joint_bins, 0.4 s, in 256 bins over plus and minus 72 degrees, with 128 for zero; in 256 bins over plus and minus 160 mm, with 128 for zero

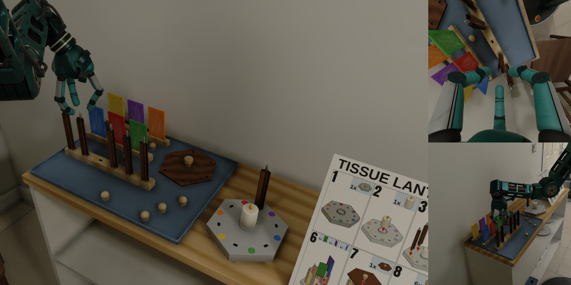R joints -75 27 77 -41 -107 -91, 261 401 187, 0 0 -100, -90 43 0, 38, tips 0 -27 153, 24 14 152, -23 14 153. Torso joints 826. Base. Camera 148 -474 668, 43 70 -57, 87 -48 8

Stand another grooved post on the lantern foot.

128 128 110 131 142 140 47 128 133 128 125 126 127 132 125 128 128 128 128 128
